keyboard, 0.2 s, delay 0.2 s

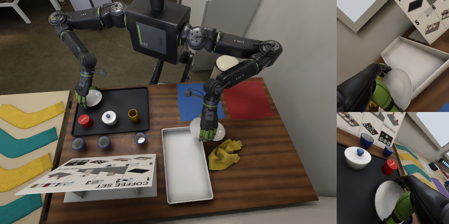R -430 753 458, -1 100 -3, -46 -3 -89, 96, tips 16 -16 121, 21 108 122, 4 102 125, -12 103 122, -28 101 104. L 166 703 259, 0 100 -2, 7 2 100, 96, tips 15 18 119, 22 -106 123, 5 -101 125, -13 -98 122, -28 -106 101. Base. Camera 802, 1 90 44, 100 -1 0

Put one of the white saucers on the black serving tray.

R> a5 f5 s1 e1 x4 L> a30 r2 w9 e3 x4 little 0 -1 -1
